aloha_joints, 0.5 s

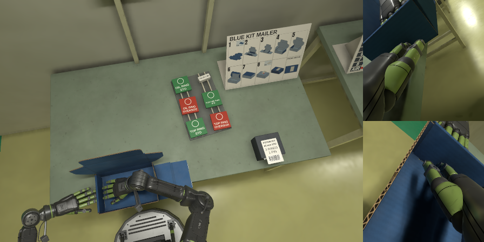R joints 37 26 -48 115 64 -84 -23, 354 -15 805, -1 -3 -100, 4 100 -3, 27, tips 55 104 74, 27 145 94, 3 147 108, -17 147 95, -40 123 85. L joints -4 40 -1 111 93 -76 -66, 340 199 767, 6 -34 -94, -17 92 -35, 28, tips 56 -104 75, 27 -143 97, 4 -150 106, -18 -145 98, -40 -123 85. Torso joints 357. Base. Camera 252 -264 1945, 33 -7 -94, -21 -98 0
[-0.078, 0.703, -0.015, 1.944, 1.624, -1.328, -1.160, 0.29, 0.056, -0.104, 0.075, 0.027, -0.143, 0.097, 0.004, -0.150, 0.106, -0.018, -0.145, 0.098, -0.040, -0.123, 0.085, 0.639, 0.448, -0.837, 2.013, 1.118, -1.468, -0.408, 0.29, 0.055, 0.104, 0.074, 0.027, 0.145, 0.094, 0.003, 0.147, 0.108, -0.017, 0.147, 0.095, -0.040, 0.123, 0.085, 0.357, 0.000, 0.000, 0.000]

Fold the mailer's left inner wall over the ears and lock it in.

[-0.070, 0.708, -0.032, 1.957, 1.601, -1.324, -1.142, 0.33, 0.056, -0.104, 0.074, 0.027, -0.143, 0.097, 0.004, -0.160, 0.091, -0.018, -0.144, 0.098, -0.040, -0.123, 0.085, 0.640, 0.469, -0.883, 1.993, 1.078, -1.495, -0.427, 0.36, 0.056, 0.104, 0.074, 0.027, 0.144, 0.096, 0.006, 0.164, 0.087, -0.017, 0.145, 0.097, -0.040, 0.122, 0.085, 0.357, 0.000, 0.000, 0.000]
